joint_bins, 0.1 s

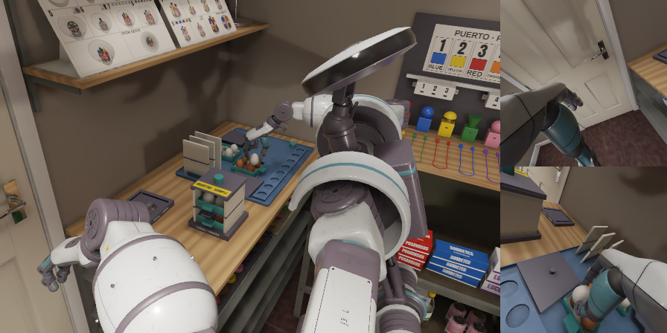R joints -40 67 54 115 85 -48 -15, 474 -599 109, 0 0 -100, 96 29 0, 19, tips 22 31 153, 22 86 155, 9 56 79. L joints 84 94 -54 133 70 -65 45, 547 417 304, 1 0 -100, -100 -1 -1, 119, tips 22 14 152, 30 -130 154, 6 -130 154. Torso joints 472. Base. Camera 99 837 931, 23 -83 -51, -95 -29 5

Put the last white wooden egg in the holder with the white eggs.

131 137 125 116 140 129 116 9 128 128 128 128 128 128 128 128 128 128 128 128 128 128 128 128 255 128 128 128 128 128 128 128 128 128 128 128 128 128
